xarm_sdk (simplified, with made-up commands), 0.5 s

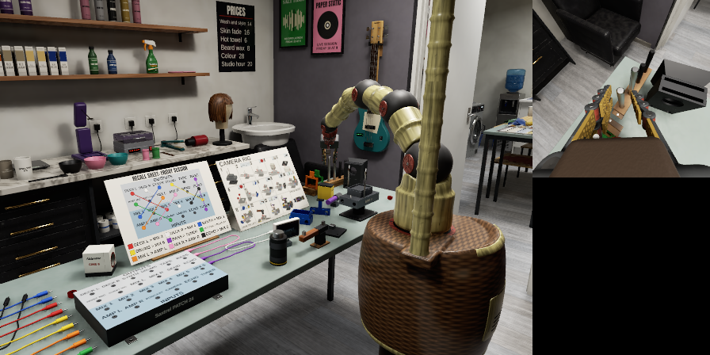R 740 -648 161, 31 -56 -77, -87 -49 0, 37. Base. Camera -309 1106 629, 62 -73 -27, -76 -65 -1
arm.set_servo_cartesian([740.3, -648.4, 160.8, 179.7, -40.0, -60.4])
arm.set_gripper_position(236)
base.move(0.0, 0.0, 0.0)

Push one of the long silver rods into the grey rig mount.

arm.set_servo_cartesian([746.1, -657.8, 147.6, 179.8, -40.0, -60.0])
